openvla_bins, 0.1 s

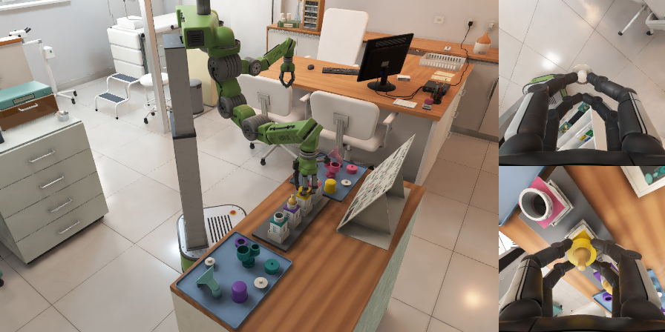R 211 90 1382, 0 84 54, 27 52 -81, 24, tips 19 -20 146, 18 20 146, -18 18 146, -18 -18 145. L 243 -531 2332, 1 84 55, 100 1 -3, 10, tips 19 13 146, 18 -13 146, -18 -4 146, -18 7 146. Base. Camera 952, -1 -84 -55

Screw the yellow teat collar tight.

128 128 128 128 129 129 17 128 128 128 128 128 128 128 128 128 128 128 128 128 128 128 128 128 128 0 128 128 128 128 127 128 128 128 128 128 128 128 128 128 128
